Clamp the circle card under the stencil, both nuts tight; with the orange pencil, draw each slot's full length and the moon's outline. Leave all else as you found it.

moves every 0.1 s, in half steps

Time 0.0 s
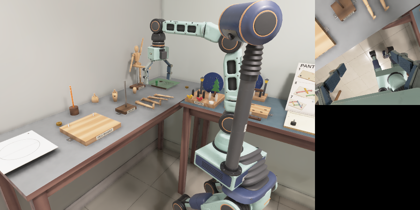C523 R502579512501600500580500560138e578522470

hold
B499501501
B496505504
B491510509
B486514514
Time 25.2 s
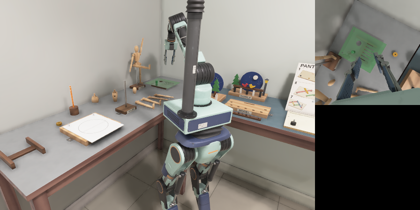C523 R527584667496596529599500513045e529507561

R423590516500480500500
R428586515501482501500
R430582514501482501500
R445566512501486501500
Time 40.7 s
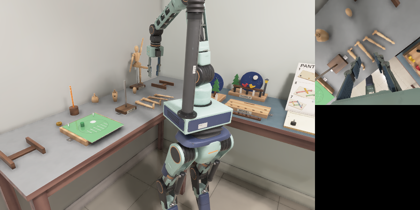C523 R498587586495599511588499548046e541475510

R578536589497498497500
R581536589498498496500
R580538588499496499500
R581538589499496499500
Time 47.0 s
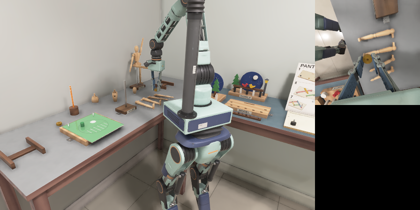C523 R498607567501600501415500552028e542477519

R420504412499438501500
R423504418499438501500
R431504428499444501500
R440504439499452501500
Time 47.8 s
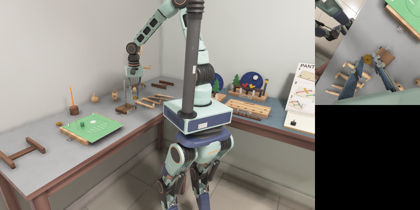C523 R466609536500600500406500466028e530481521

R392506438500422500500
R385506445499422501500
R384508455499422501500
R385508462500424503500e420556524
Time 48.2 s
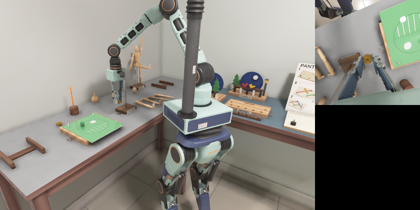C523 R442611524501600500440501420028e513491529

R384506466500426503500e419562517
R388506470500430503500e423566513
R404510477500440503500
R423514480500452503500
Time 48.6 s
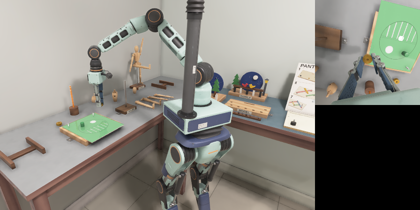C523 R418612517501600500489500401028e496505532

R449524488500468503500
R470530494500480503500
R486520498
R496504499500498500500
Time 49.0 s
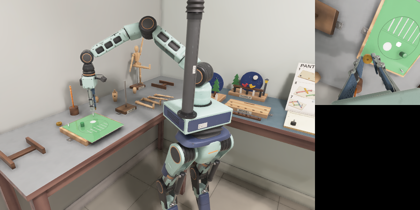C523 R410618515500600500507500400028e489513532

hold
hold
R501500501
R499504501
R499508501
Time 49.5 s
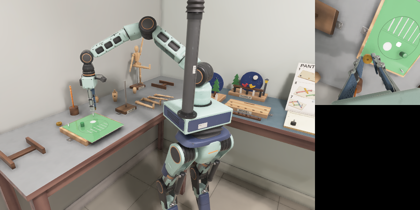C523 R410618515500600500507500400028e489513532

R497510500
R497510500
R497510503
R497510503
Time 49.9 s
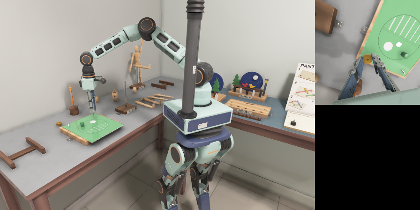C523 R409620516500600500507500400028e488514532

R499508501
R499510501
R499510501
R500510500
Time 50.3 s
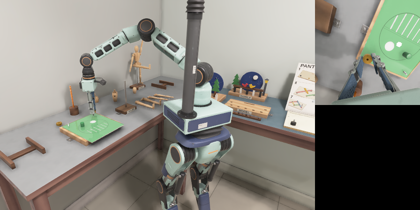C523 R409622516500600500507500400028e487515532

R500510500
R500510500
R500510500
R500510500
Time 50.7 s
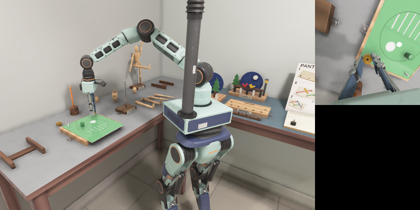C523 R409624516500600500506500400028e486516532

R500510500
R500500500
hold
hold
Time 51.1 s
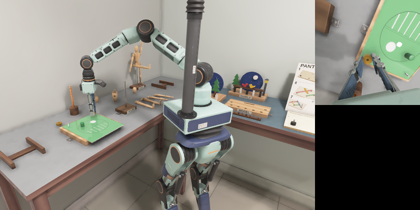C523 R409625516500600500506500400027e486517532

hold
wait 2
R500500500499544499500
R500500500497588500500
R500500500499604501500
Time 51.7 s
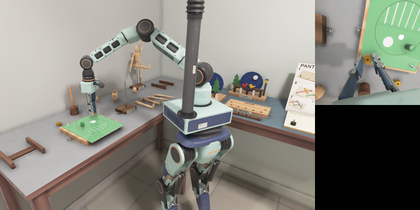C523 R409625516500600500475500403027e486515530

R500500500500604500500
R500500500500606500500
R500500500499606501500
R501500501499606501500
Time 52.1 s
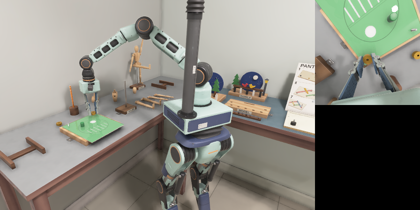C523 R409625516500600500413500450027e485512524

R501498501500606500500
R501498501500606500500
R501498501500606500500
R501498501500606500500
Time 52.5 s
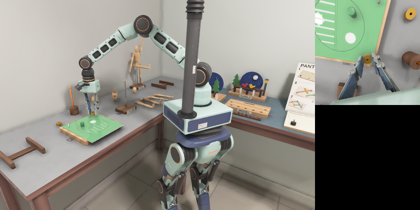C523 R409625516500600500404500527027e484510518

R501498501500606500500
R501498501500604500500
R503498500500606500500
R503498500500606500500
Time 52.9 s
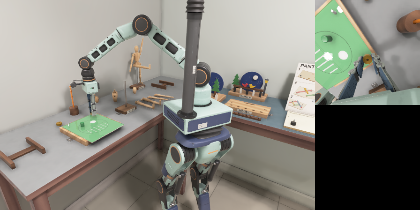C523 R408625516500600500451500587027e484509511

R503498500499608499500
R503498500499606499500
R504498498500606500500e496498463
R504498498500604500500
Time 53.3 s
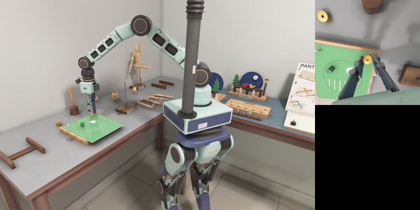C523 R408625516500600500529500596027e483509504

R504498498497606500500
R503498497497606500500
R503498497499604499500
R503498497499604499500
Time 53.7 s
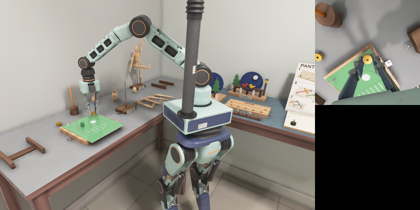C523 R409625516500600500588500547027e481509498

R503498497499606501500
R501498496500606500500
R501498496499604499500
R501498496499606501500e496508463
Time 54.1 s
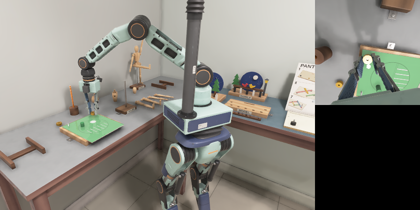C523 R409625516500600500595500470027e480510492

R501498496499606501500
R500498497499606499500
R500498497499606499500
R498498496500606500500
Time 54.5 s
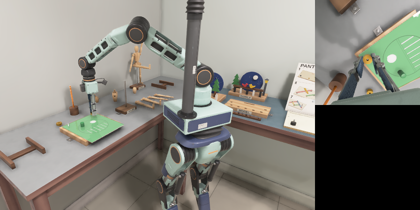C523 R409625516500600500545500411027e479513485

R498498496499604499500
R498498496497606500500
R499498499499598501500
R499498499499560501500
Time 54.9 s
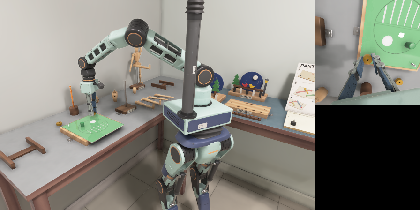C523 R409625516500600500470500404027e478516479

R499498499499522501500
hold
hold
R499498499500488500510
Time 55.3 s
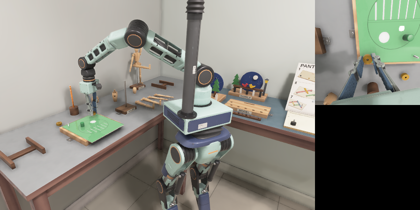C523 R409625516500600500461500408027e478516478

R499498499500472500500
R499498499499440501500
R501500501500412500500
R501502501500396500500e502488524
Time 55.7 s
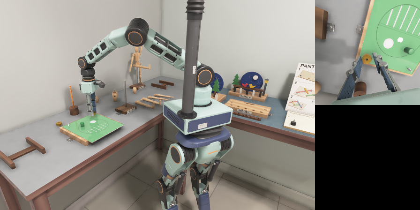C523 R409625516500600500502500400038e479514481

R500502500500394500500
R501500501500394500500
R501498501500396500500
R500500500500394500500
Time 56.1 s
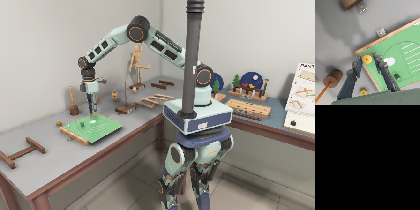C523 R409625516500600500573500432038e480512487

R500500500500396500500
R500500500500394500500
R500500500500394500500
R500500500500396500500
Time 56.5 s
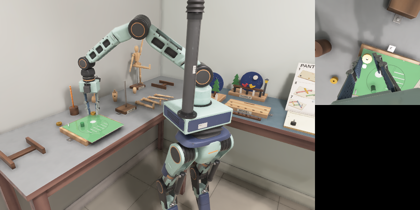C523 R409625516500600500600500504038e481510494

R500500500500396500500
R501500501500394500500
R500500500500396500500
R500500500500396500500e504498525
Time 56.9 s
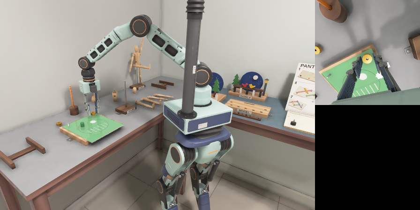C523 R409625516500600500568500574038e482508501

R500500500500394500500
R500500500500394500500
R499500501500394500500
R500500500500394500500
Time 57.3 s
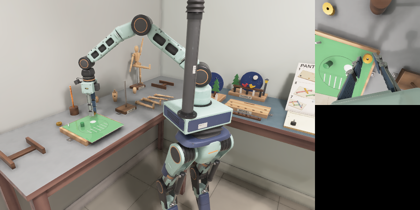C523 R409625516500600500495500600038e483508507

R500500500500396500500
R500500500500396500500
R500500500500394500500
R500502500500394500500
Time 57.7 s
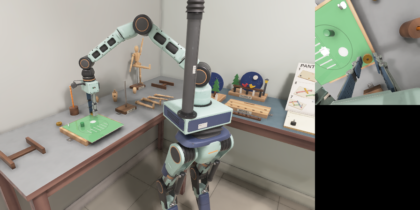C523 R409625516500600500425500567038e484509514

R501502501500394500500
R501500501500394500500
R501500499500394500500
R499500499500396500500
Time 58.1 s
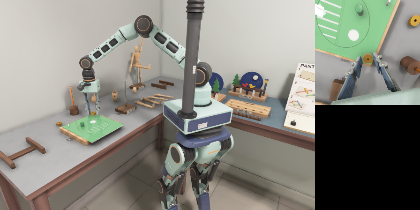C523 R409625516500600500400500494038e485511521

R500500500500396500500e502510524
R501500501500396500500
R501500499500394500500
R500502500500394500500
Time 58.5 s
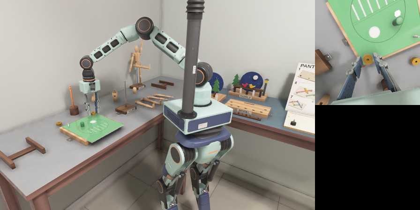C523 R409625516500600500435500424038e486514527

R500502500500396500500
R500500500500396500500
R500500500500402500500
R499500501500438500500
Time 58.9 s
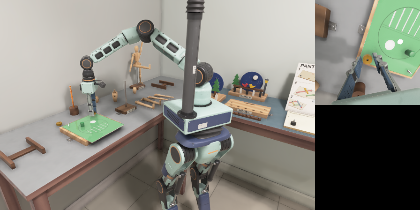C523 R409625516500600500506500400038e486517533

R500500500500480500500
hold
hold
R500500500500504500462
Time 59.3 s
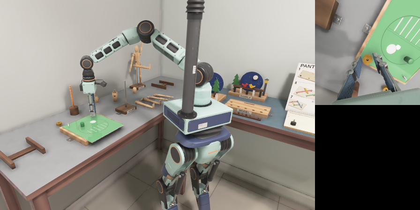C523 R409625516500600500515500401038e486518533

R500500500500514500500
R500500500500548500500
R500500500500586500500
R500500500500602500500
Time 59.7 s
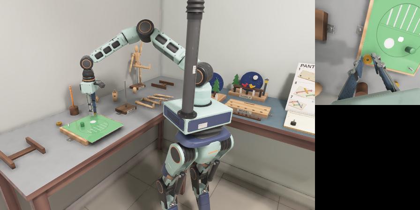C523 R409625516500600500480500402030e486516531

R500500500500606500500
R500500500500608500500
R500500500500608500500
R501500501500608500500
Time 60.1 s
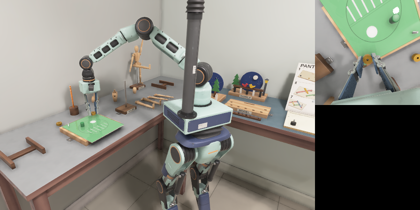C523 R409625516501600500416500446029e485513525

R501500501500606500500
R501500501500606500500
R501500501500608500500
R501500501500606500500
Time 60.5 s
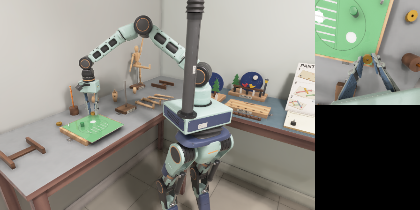C523 R409625516500600499403500523029e484511519

R501500501500606500500
R501500501501606499500e496490461
R503500500501606499500
R503500500501606499500
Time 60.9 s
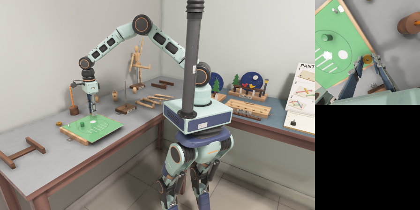C523 R408625516500600499449500586029e483509511

R503500500499606499500
R503500500499606499500
R504498498499608499500
R504498498499606499500
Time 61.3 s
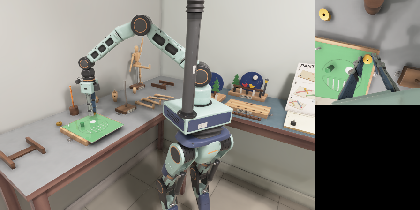C523 R408625516500600500525500597029e483508505

R504498498499608499500
R503498497499608499500
R503498497499604499500
R503498497499606499500
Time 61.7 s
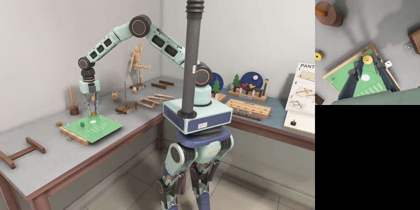C523 R409625516500600500587500549029e481509498

R503498497499608499500
R501498496500608500500e494508462
R501498496500608500500
R501498496500604500500
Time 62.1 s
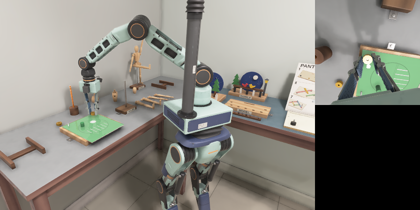C523 R409625516500600500596500471029e480510491

R501498496499604499500
R500498497499606499500
R498498496499606499500
R498498496499606499500
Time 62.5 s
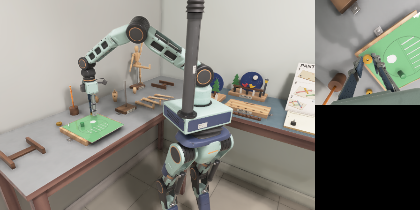C523 R409626516500600500546500411029e479513485

R498498496500606500500
R498498496500606500500e495518468
R499498499499598501500
R499498499499562501500
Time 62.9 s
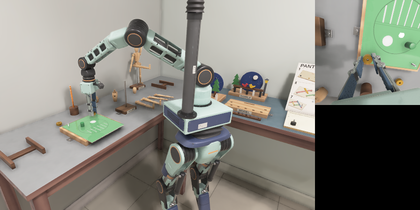C523 R409626516500600500470500405029e478516479

hold
hold
hold
R499498499500488500510
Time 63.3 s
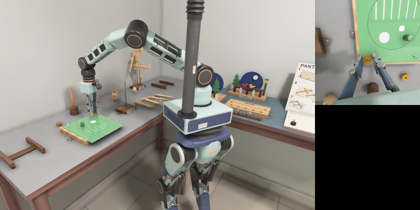C523 R409626516500600500461500408029e478516478

R499498499500472500508
R499498499499440501500
R501502501500410500500
R501502501500396500500
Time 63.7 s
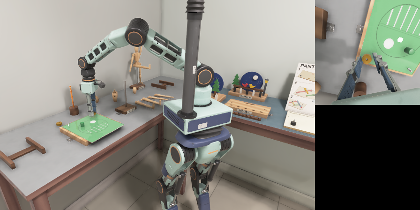C523 R409625516500600500502500400037e479514481

R500500500500394500500
R500498500500394500500e504488525
R501500501500394500500
R500502500500394500500
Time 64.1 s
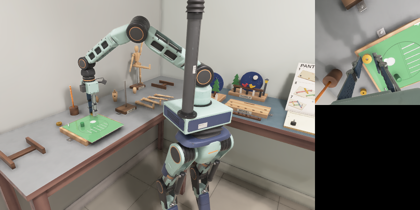C523 R409625516500600500573500432037e480512487

R500500503500396500500
R500500500500394500500
R500500500500396500500
R500500500500396500500
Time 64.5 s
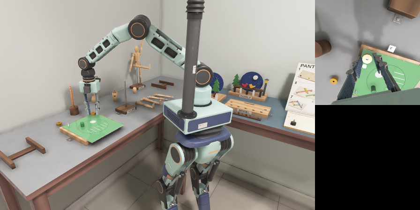C523 R409626516500600500600500504037e481510494

R500498500500394500500
R500500500500396500500
R500500500500394500500
R500500500500394500500
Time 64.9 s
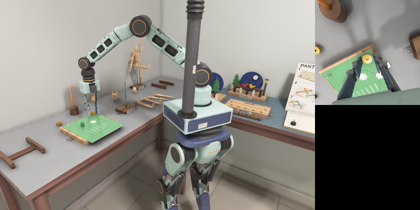C523 R409625516500600500568500574037e482509501

R500500500500394500500
R500500500500394500500e504500525
R500500500500396500500
R500500500500394500500
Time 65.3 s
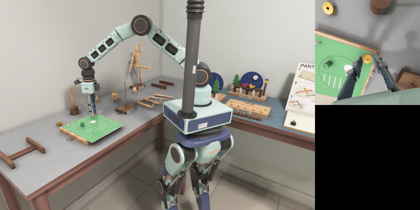C523 R409625516500600500495500600037e483509507

R501502501500396500500
R501500501500394500500
R500500500500394500500
R500500500500394500500
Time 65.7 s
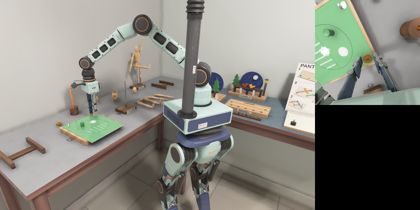C523 R409625516500600500425500567038e484509514

R500502500500394500500
R500500500500394500500
R500500500500396500500
R500500500500396500500
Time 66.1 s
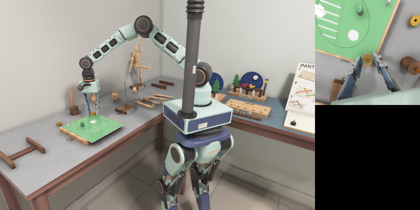C523 R409625516500600500400500494037e485511521

R500502500500394500500
R500500500500394500500
R500500500500396500500
R500500500500394500500
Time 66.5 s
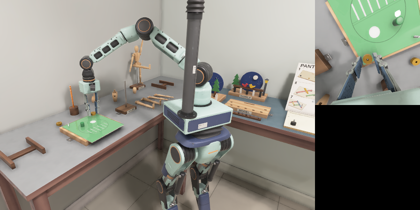C523 R409625516500600500435500424037e486514528

R500500500500396500500
R500502500500396500500
R501500501500400500500
R500500500500438500500
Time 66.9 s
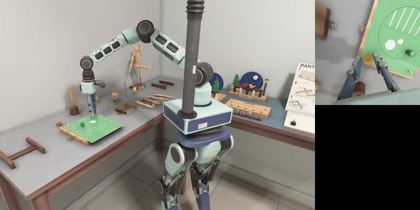C523 R409625516500600500506500400038e486518533

R500500500500478500500
hold
hold
R500500500500504500462
